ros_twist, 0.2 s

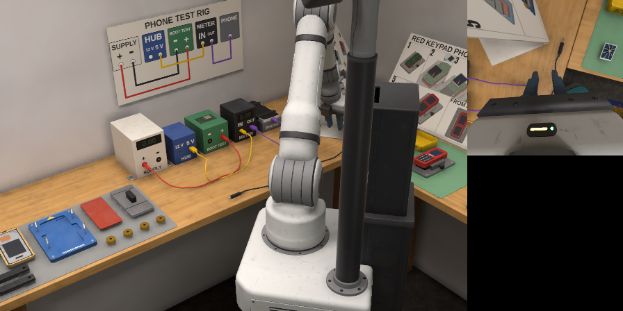R 19 -571 93, -12 -32 -94, -92 38 -1, 27. Base. Camera -111 1157 976, 23 -84 -50, -97 -24 -4

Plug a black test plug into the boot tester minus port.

twist: {linear: {x: -0.197, y: -0.117, z: -0.027}, angular: {x: -0.02, y: 0.00, z: -0.92}}
gripper: {position: 0.027}
cmd_vel: {linear: {x: 0.000, y: 0.000}, angular: {z: 0.00}}
